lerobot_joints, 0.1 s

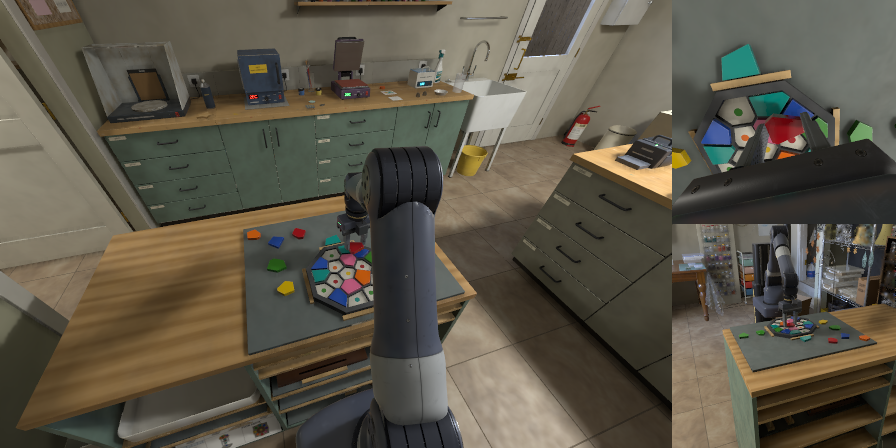R joints 11 44 74 0 62 -18, 565 -103 927, 0 -1 -100, 12 -99 1, 48. Torso joints 499. Base. Camera 22 129 1532, 72 -22 -66, -29 -96 0
{"j1.pos": 11.4, "j2.pos": 44.1, "j3.pos": 74.2, "j4.pos": -0.4, "j5.pos": 61.5, "j6.pos": -18.2, "grip.pos": 44, "t1.pos": 499.1, "forward.pos": 0.0, "left.pos": 0.0, "turn_left.pos": 0.0}

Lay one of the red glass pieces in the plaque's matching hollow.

{"j1.pos": 13.0, "j2.pos": 40.6, "j3.pos": 80.9, "j4.pos": -0.5, "j5.pos": 58.4, "j6.pos": 5.2, "grip.pos": 40, "t1.pos": 499.1, "forward.pos": 0.2, "left.pos": 0.1, "turn_left.pos": 0.0}
